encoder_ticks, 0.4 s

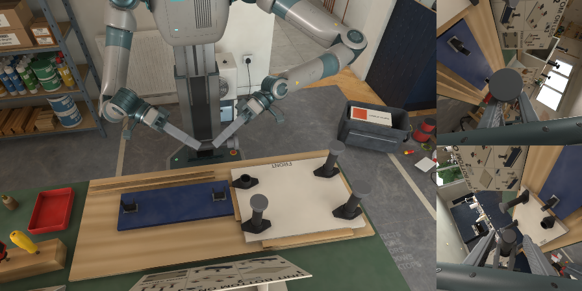R joints 22 19 -17 117 59 -68 -79, 624 -40 1119, 48 78 -40, -64 0 -77, 64. L joints 63 47 -82 116 46 -21 -32, 625 22 1120, 46 -80 -39, 65 0 76, 30. Torso joints 874. Base. Camera 1227 -32 1749, -68 7 -73, 13 99 -3
2303,2269,1851,3384,2715,1272,1151,64,2761,2581,1113,3369,2576,1806,1679,30,874,0,0,2048

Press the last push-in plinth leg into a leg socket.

2299,2328,1862,3420,2726,1236,1111,64,2849,2605,1018,3369,2631,1806,1583,0,874,0,0,2048
